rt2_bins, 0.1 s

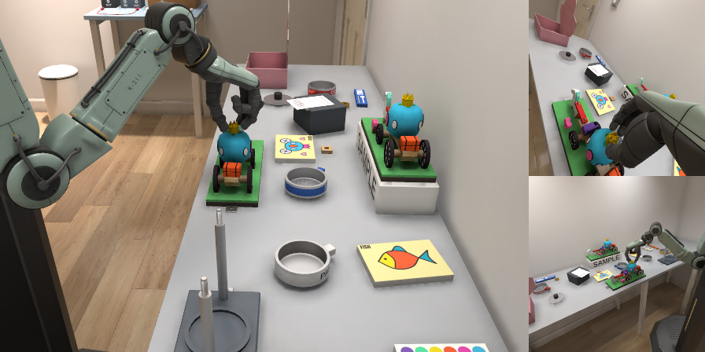R 150 471 153, -2 5 -100, 35 94 4, 25, tips 20 34 149, 31 78 150, 8 78 150, -13 49 76. Base. Camera 802 -231 558, -55 68 -49, 78 63 0

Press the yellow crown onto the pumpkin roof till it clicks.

0 128 128 132 123 126 128 201 128 128 128 128 128 128 128 128 128 128 128 128 128 128 128
